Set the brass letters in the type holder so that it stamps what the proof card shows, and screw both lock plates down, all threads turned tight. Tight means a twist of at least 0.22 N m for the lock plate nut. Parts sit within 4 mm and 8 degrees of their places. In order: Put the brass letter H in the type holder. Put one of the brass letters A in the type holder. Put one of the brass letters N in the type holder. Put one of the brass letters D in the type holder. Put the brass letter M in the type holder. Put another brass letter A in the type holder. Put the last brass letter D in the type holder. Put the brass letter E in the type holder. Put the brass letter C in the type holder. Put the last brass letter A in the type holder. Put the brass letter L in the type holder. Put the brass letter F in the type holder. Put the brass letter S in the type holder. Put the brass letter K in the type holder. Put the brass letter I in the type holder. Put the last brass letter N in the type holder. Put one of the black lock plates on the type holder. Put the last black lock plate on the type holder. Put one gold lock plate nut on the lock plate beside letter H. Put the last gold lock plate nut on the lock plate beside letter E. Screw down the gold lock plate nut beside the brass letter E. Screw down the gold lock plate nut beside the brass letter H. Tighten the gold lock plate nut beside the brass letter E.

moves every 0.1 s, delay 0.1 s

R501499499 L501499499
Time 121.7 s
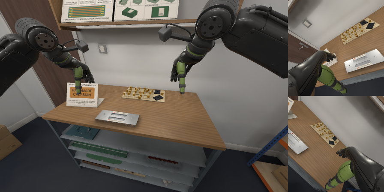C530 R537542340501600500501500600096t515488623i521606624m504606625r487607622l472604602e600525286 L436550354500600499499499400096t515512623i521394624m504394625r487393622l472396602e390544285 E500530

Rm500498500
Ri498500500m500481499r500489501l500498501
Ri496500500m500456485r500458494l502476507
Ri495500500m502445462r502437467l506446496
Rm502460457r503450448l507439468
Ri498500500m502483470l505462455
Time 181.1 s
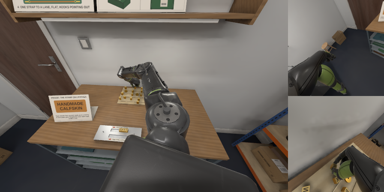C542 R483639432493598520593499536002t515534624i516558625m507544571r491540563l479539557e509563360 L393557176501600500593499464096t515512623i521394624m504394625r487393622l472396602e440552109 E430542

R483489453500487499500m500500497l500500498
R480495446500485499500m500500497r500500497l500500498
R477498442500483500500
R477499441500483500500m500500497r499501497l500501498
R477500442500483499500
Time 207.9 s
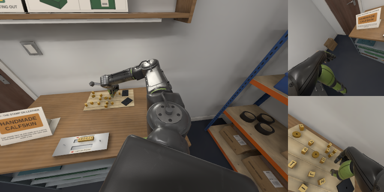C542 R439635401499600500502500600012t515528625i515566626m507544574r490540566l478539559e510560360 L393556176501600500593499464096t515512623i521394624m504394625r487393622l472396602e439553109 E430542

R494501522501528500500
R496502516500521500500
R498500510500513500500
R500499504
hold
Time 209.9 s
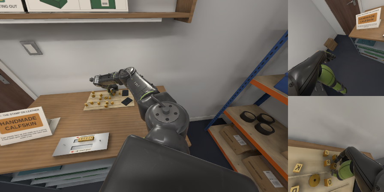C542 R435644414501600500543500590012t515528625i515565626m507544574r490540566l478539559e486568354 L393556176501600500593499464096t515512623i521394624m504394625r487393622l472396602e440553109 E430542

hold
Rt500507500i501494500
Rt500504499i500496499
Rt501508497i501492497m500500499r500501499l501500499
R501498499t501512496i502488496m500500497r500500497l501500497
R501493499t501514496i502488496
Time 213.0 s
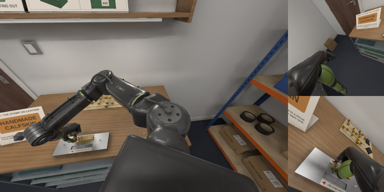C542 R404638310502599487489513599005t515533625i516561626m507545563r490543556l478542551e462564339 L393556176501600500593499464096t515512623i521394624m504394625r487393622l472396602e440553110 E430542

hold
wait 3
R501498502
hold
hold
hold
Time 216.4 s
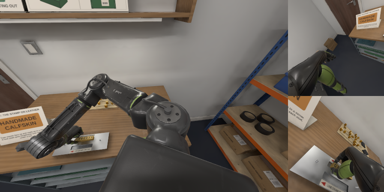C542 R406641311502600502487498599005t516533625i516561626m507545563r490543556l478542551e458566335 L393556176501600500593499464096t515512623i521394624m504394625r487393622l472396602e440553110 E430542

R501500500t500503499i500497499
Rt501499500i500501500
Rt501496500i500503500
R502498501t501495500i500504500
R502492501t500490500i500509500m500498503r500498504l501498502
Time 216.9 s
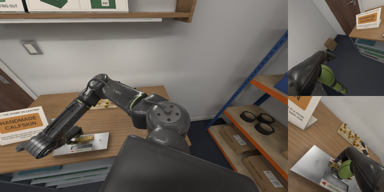C542 R406642310502600502487498599009t516531624i515564626m507545563r490543556l478542551e458566335 L393556176501600500593499464096t515512623i521394624m504394625r487393622l472396602e440553110 E430542

R501485504500499500500t499492500i500507500m500499503r500499504l501497503e501490502
R498483518500493499500m499498508r500498507l501498506e509485511
R496484534500486498500m499499507r500500504l500499505e519481521
R495489547500480498500i500499500m500500506r500500503
R494493555501476498500i500499500m500500502r500500502l500500502
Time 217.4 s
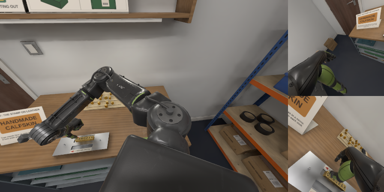C542 R405635321504600502472499596020t515522624i515572626m506543572r490541563l479539557e463560340 L394556176501600500593499464096t515512623i521394624m504394625r487393622l472396602e440552110 E430542

R493498560501474497500m500501502r500500502l500500502
R492500562502473497500e533493521
R492501563502472498500r500499501e532494518
R492501564502472499500r500499501e527498514
R493502564502472499500e522501510
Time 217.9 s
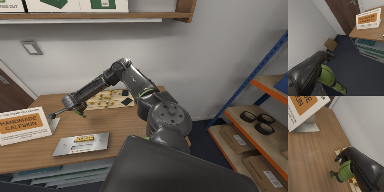C542 R401635353508599508429500571021t515522624i515571626m506544574r490541565l478539559e481556353 L393556176501600500593499464096t515512623i521394624m504394625r487393622l472396602e440553109 E430542

R493501562503473499500
R494500555503476499500
R494500546503480500500
R495499538503484501500
R497500528502488500500
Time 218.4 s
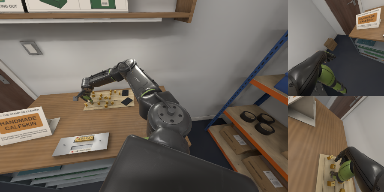C542 R397636383507599515406501533021t515522624i515571626m506544574r490540566l478539560e487558355 L393556176501600500593499464096t515512623i521394624m504394625r487393622l472396602e440553109 E430542

R498499517501492500500
R500499506501496501500
R501499501
hold
hold
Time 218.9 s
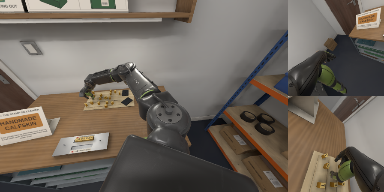C542 R397636389504598517403500524021t515522624i515571626m506544574r490540566l478539560e485562354 L393556176501600500593499464096t515512623i521394624m504394625r487393622l472396602e440553109 E430542

hold
R500507496500500499500t500505500i500494500
R500515493500501499500
R500517494t500505500i500494500
R500513496t500504500i500494500
R500507498t500504500i500494500e495503498
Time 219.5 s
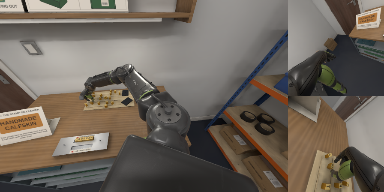C542 R396642388506598517403501524013t515527624i516566626m506544574r490540566l478539560e484564353 L393556176501600500593499464096t515512623i521394624m504394625r487393622l472396602e440553109 E430542

R501502500t499504500i500493500e497498498
R501499500t500504500i501493500e499498499
Rt500502500i501496499
R501499499t501507498i501493497m500500499r500500499l500500499
R501497500t501511497i501490496m500500497r500500497l501500497
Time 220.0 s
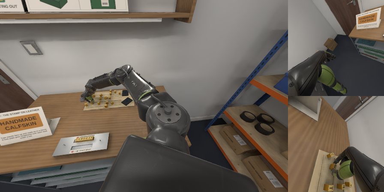C542 R396644387505598517403501524007t515530625i516559627m506544574r490540566l478539560e483564353 L393556176501600500593499464096t515512623i521394624m504394625r487393622l472396602e440553109 E430542

R501492500t502513496i502489496
R501485498500499500500t501513496i502488496m500500497r500500497l501501497
R501476493500495500500m500500497r500500497l501501497
R502471486500490501500m500500497
R504477472499480502500m500500497r500500497l500500498
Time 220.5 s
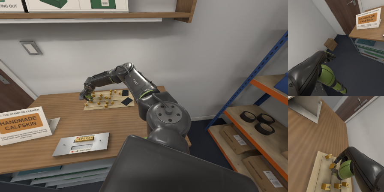C542 R396638386505598517402501521006t515531624i516559626m506544570r490540562l479540555e485562354 L393556176501600500593499464096t515512623i521394624m504394625r487393622l472396602e440553109 E430542

R505487459498471503500
R505493454498468503500t502512497m500500497r500501497l500500498
R505496454498467503500
R504498454497466503500e505511500
R504500454496466502500m500500497r499501499l500501499e497512498
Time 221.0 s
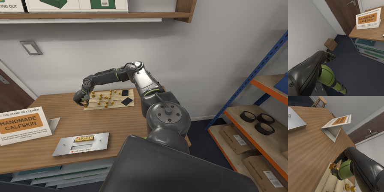C542 R397631365492599514404496471006t515531624i516559626m506544566r490541558l479540552e494562358 L393556176501600500593499464096t515512623i521394624m504394625r487393622l472396602e440553109 E430542

R503500453496466502500e491513496
R504500453496466501500e486513494
R503498454495465501500m500501499r500501499l500501499e480511491
R503500454495466500500e475512488
R503501454496466500500e471509486
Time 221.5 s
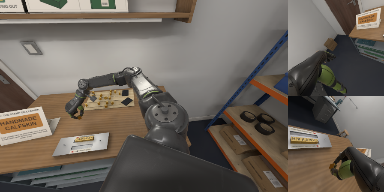C542 R398631340484599499441490420006t516531624i516559626m506545563r490542557l478541551e489568355 L393556176501600500593499464096t515512623i521394624m504394625r487393622l472396602e440553109 E430542

R503501454496466499500
R503502455496467499500
R502503457497469499500
R502509469498477498500
R502513482499487499500
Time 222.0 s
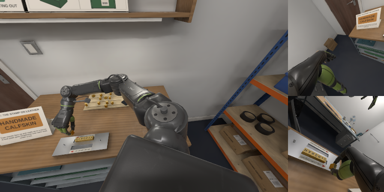C542 R399632315491598484500484401006t516531624i516559626m507545563r490542556l478542551e472573346 L393556176501600500593499464096t515512623i521394624m504394625r487393622l472396602e440552110 E430542

R502513492499494500500
R502508498
R501503501
hold
R501499500
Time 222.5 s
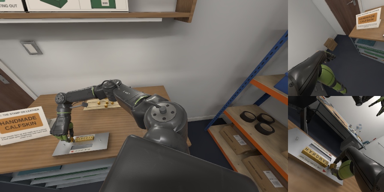C542 R400638310494598481512482402006t516531624i516559626m507545563r490542556l478542551e467577341 L394556176501600500593499464096t515512623i521394624m504394625r487393622l472396602e440553110 E430542

hold
hold
R503500501501500499500
R506500501501500498500
R507500500501500498500
R506501500e502496502
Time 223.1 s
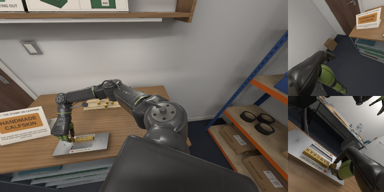C542 R401638310496598482511483402006t516531624i516559626m507545563r490542556l478542551e468576341 L393556176501600500593499464096t515512623i521394624m504394625r487393622l472396602e440553110 E430542

R506501501501500499500
R505501501
R503503500500500499500
R501503500
R501501502500500501500
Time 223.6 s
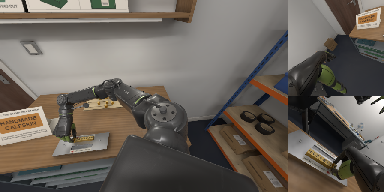C542 R403640310498599483511484402006t516531624i516559626m507545563r490542556l478542551e468576342 L393556176501600500593499464096t515512623i521394624m504394625r487393622l472396602e440553110 E430542

R502500503501500503500
R502500502502500503500
R501500500503500503500
R502501498506500505500
R503502497508501506500
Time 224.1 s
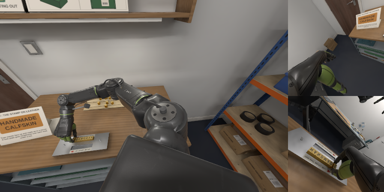C542 R403641311493599487512488401006t516531624i516559626m507545563r490542556l478542551e470576343 L393556176501600500593499464096t515512623i521394624m504394625r487393622l472396602e440553110 E430542

R503502497508501506500
R502500497506500504500
hold
R501499500500500501500
hold
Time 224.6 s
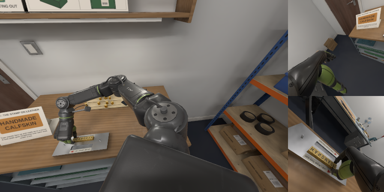C542 R403642310486599498512500401006t516531624i516559626m507545563r490542556l478542551e473574346 L393556176501600500593499464096t515512623i521394624m504394625r487393622l472396602e440553109 E430542

hold
R501500500t500506498i501494498
Rt501500500i500499500
Rt500498500i500502500
R501498500t500496500i499504500
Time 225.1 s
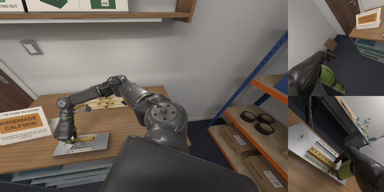C542 R403642310486599497512499401008t516530625i516560626m507545563r490542556l478542551e474574346 L393556176501600500593499464096t515512623i521394624m504394625r487393622l472396602e440553110 E430542

R501492500t500490500i500512500m500500502r500499502l500499501
R501486503500502500500i499511500m500497504r500497503l501497503
R499483513500513499500t500496500m500499505r500499506l501498505
R496483524500524499500i500502500m500499507r500499504e515489512
R494488530500531499500m500500506r500500503l500500502e518489513
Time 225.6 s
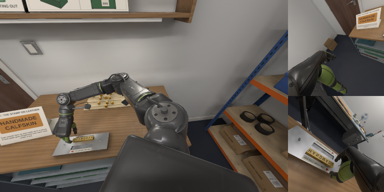C542 R402636314486599500498499400022t516521625i515572626m507543567r490540561l479539555e476572348 L393556176501600500593499464096t515512623i521394624m504394625r487393622l472396602e440553110 E430542

R494494533499534498500t499501500m500500505r500500502l500500502e520491512
R494498533499534498500r500500502
R493498533500534499500m500500502r500500502
R494499533499534499500r500500502l500500502
R494499534499534499500r500500502
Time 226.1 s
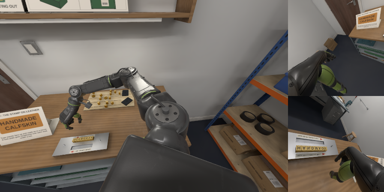C542 R399634331492599506439500421021t515522625i515572626m507543574r490540564l478539557e486567354 L393556176501600500593499464096t515512623i521394624m504394625r487393622l472396602e440553109 E430542

R494500533499534499500e507489504
R493500533498534499500r500500501l501500501e502487502
R493500533498534499500
R493500533499534499500
R494501533499534500500
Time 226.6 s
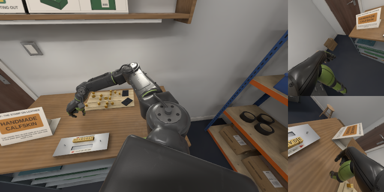C542 R395636350499600506404500474021t515522625i515572626m507543574r490540566l479539559e489563356 L393557176501600500593499464096t515512623i521394624m504394625r487393622l472396602e440553109 E430542

R494500533499534500500
R494500533498535500500
R493500534498535500500e485496494
R493500534499535500500e481496491
R493500533499534500500
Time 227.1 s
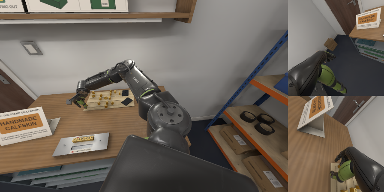C542 R391636368502600502407501538021t515522625i515572626m507543574r490540566l479539559e485558354 L393556176501600500593499464096t515512623i521394624m504394625r487393622l472396602e440552109 E430542

R494500531499532501500
R496501527499529501500
R497500520500521500500
R498500512500513500500
R500499505500507500500
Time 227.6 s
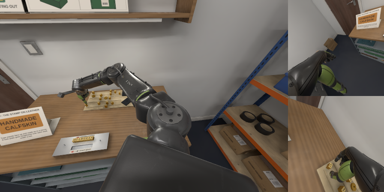C542 R389636383501600500437501578021t515522625i515572626m507543574r490540566l479539559e475561349 L393556176501600500593499464096t515512623i521394624m504394625r487393622l472396602e440553109 E430542

R501499501
hold
hold
R499507498t500505500i500493500
R497514496
R497516496t500505500i500493500
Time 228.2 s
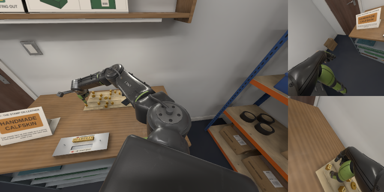C542 R388638383501600500440501580019t515523625i515570626m507543574r490540566l479539559e473562348 L393556176501600500593499464096t515512623i521394624m504394625r487393622l472396602e440553109 E430542

R499513499t500505500i500493500
R500508499t500505500i500493500
Rt500505500i501492500
Rt500502500i501495499
R502499500t500504499i501493498
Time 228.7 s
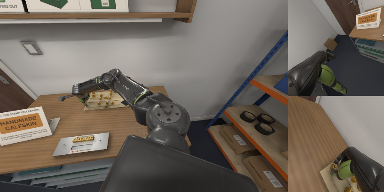C542 R387644382501600500440501580007t515530625i515560627m507543574r490540566l479539559e471566346 L394556176501600500593499464096t515512623i521394624m504394625r487393622l472396602e440553109 E430542

Rt501509497i502490496m500500498r500500498l500500498
R501498500t501513496i502488496m500500497r500500497
R501493500m500500497r500500497l501500497
R501485499t501513496i501488496m500500497r500500497e502489502
R504477495500496500500i502487496m500500497r500500497l501501497
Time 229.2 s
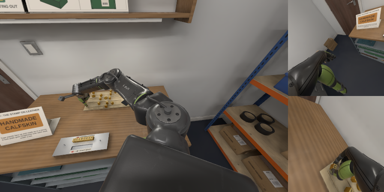C542 R387643382501600500440501580006t515531624i516559626m507543571r490540563l479539557e471565346 L393556176501600500593499464096t515512623i521394624m504394625r487393622l472396602e440553109 E430542

R507472488500489500500m500500497r500500497
R512478479499480499500
R516487470499472499500m500500497r500501497l500500498
R518493467499468499500e528492514 Le499501500
R518496466499467498500t502512497m500500497r500501497l500500498e525496511
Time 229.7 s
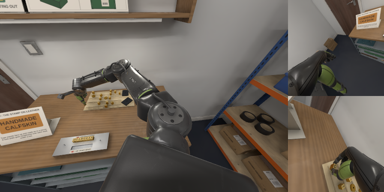C542 R391633373502600500420502560005t515531624i516559626m507543567r490540560l479540554e482557353 L394556176501600500593499464096t515512623i521394624m504394625r487393622l472396602e440553109 E430542

R517497465499467498500e521499508
R517498465499467499500m500501498r499501499l500501499e517500506 Le501498500
R517499465499467499500
R518499465499467498500
R518499466499467498500m500501499r500501499l500501499
